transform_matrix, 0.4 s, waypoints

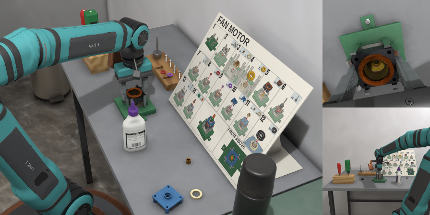R 399 78 58, 0 0 -100, -96 27 0, 60. Camera -248 -828 889, 50 60 -62, 77 -64 0
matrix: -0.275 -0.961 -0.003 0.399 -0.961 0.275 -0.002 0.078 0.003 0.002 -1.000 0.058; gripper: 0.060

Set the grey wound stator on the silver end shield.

matrix: -0.267 -0.964 0.001 0.400 -0.964 0.267 -0.005 0.078 0.004 -0.002 -1.000 0.057; gripper: 0.075
